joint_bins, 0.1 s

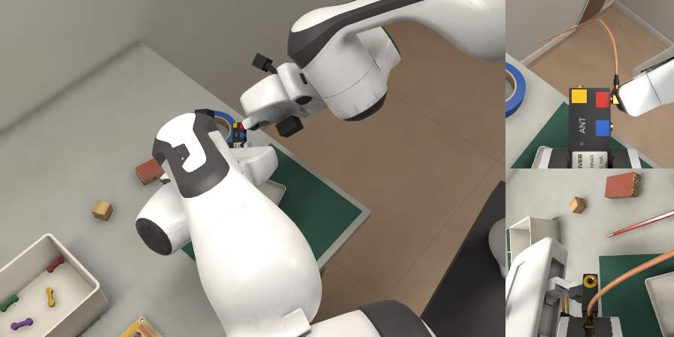R joints 40 4 -13 130 109 18 -51, 600 -106 213, 54 59 -60, -12 -64 -75, 5. L joints 11 23 22 113 99 41 74, 603 -60 187, 16 -92 -37, -84 -32 44, 24. Camera 241 394 1004, 32 -45 -84, -80 -59 1

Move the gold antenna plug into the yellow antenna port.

128 128 128 128 128 128 128 0 128 128 128 128 128 128 128 0
